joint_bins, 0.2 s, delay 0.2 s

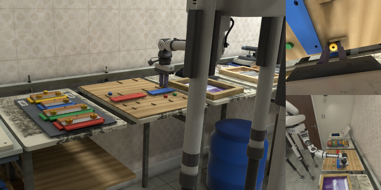R joints 56 81 -90 55 82 -84 -92, 827 -317 25, 1 0 -100, 100 2 1, 25. Torso joints 666. Base. Camera -467 753 478, 78 -56 -29, -58 -82 3

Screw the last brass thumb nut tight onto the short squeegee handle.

131 135 132 140 131 120 134 0 127 128 128 128
